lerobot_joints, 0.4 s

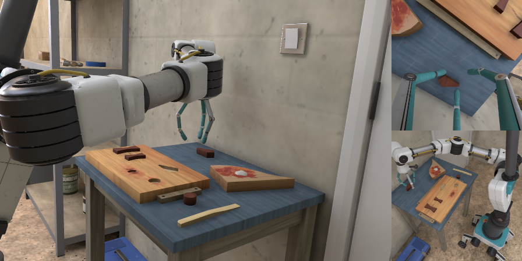R joints 117 -14 -84 55 96 -99 -26, 681 219 70, -2 0 -100, -10 99 0, 63, tips 0 -38 200, 33 19 199, -32 19 200. Torso joints 142. Camera 18 -720 350, 56 80 -22, 82 -56 6
{"j1.pos": 116.6, "j2.pos": -14.2, "j3.pos": -83.5, "j4.pos": 55.0, "j5.pos": 95.7, "j6.pos": -98.9, "j7.pos": -25.6, "grip.pos": 36, "thumb_x.pos": 0.0, "thumb_y.pos": -38.4, "thumb_z.pos": 199.9, "index_x.pos": 32.7, "index_y.pos": 18.9, "index_z.pos": 199.2, "middle_x.pos": -32.3, "middle_y.pos": 18.8, "middle_z.pos": 199.6, "t1.pos": 141.8}

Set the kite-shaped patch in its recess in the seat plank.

{"j1.pos": 114.8, "j2.pos": -18.6, "j3.pos": -85.2, "j4.pos": 40.0, "j5.pos": 92.6, "j6.pos": -97.1, "j7.pos": -32.6, "grip.pos": 36, "thumb_x.pos": 0.0, "thumb_y.pos": -38.2, "thumb_z.pos": 199.9, "index_x.pos": 32.9, "index_y.pos": 19.1, "index_z.pos": 199.3, "middle_x.pos": -32.1, "middle_y.pos": 18.9, "middle_z.pos": 199.6, "t1.pos": 142.8}
